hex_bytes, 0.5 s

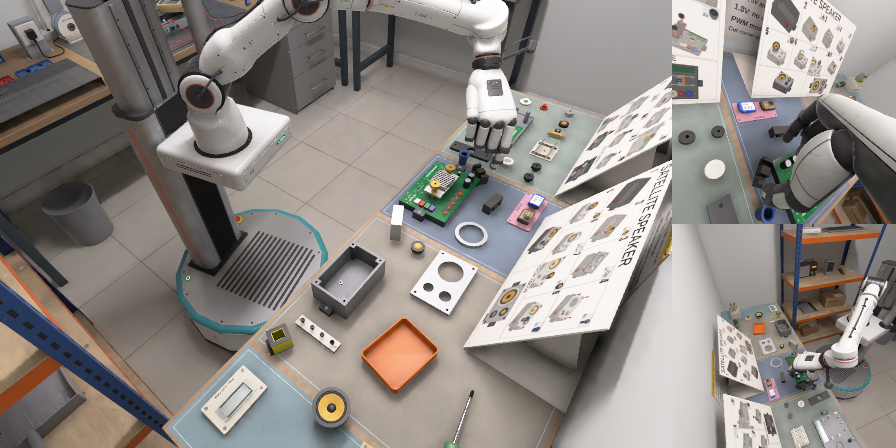R 352 663 819, 1 100 0, 4 0 -100, 51, tips 22 17 177, 22 116 178, 9 62 105, -14 57 94, -30 56 85. Camera 1609, -4 75 66, 100 5 0

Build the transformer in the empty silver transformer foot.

79F7DCA508147E965AAD57FE8418007F77C17FE8008017F98017FE7FE8087FF800
